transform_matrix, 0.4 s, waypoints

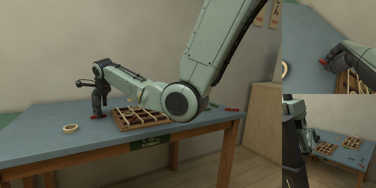R 640 162 23, 0 0 -100, 99 -13 0, 3, tips 20 44 149, 31 67 150, 9 67 150, -13 49 74. Base. Camera -47 322 278, 84 -50 -22, -51 -86 0
matrix: 0.125 0.992 0.004 0.640 0.992 -0.125 -0.001 0.162 -0.001 0.004 -1.000 0.023; gripper: 0.003; thumb: 0.020 0.044 0.149; index: 0.031 0.067 0.150; middle: 0.009 0.067 0.150; ring: -0.013 0.049 0.074
base: 0.000 0.000 0.000

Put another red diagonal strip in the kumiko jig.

matrix: 0.158 0.988 0.001 0.639 0.987 -0.158 0.007 0.156 0.007 0.000 -1.000 0.052; gripper: 0.000; thumb: 0.020 0.052 0.147; index: 0.030 0.065 0.149; middle: 0.008 0.062 0.148; ring: -0.013 0.050 0.071
